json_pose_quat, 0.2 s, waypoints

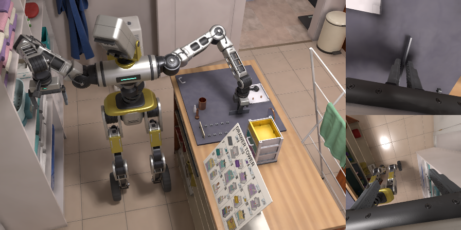R 323 -336 457, 0 0 -100, 0 -100 0, 110. L 147 589 47, 0 0 -100, 100 -5 0, 15. Base. Camera 1497 -53 1547, -67 13 -73, 20 98 -1
{"right": {"position": [0.323, -0.336, 0.457], "rotation": [0.000, -1.000, 0.000, 0.000], "gripper": 0.110}, "left": {"position": [0.147, 0.589, 0.047], "rotation": [0.001, -0.725, -0.689, 0.002], "gripper": 0.015}, "base": [0.000, 0.000, 0.000]}

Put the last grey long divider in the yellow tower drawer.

{"right": {"position": [0.322, -0.336, 0.457]}, "left": {"position": [0.148, 0.588, 0.039], "rotation": [0.001, -0.725, -0.689, 0.001]}}
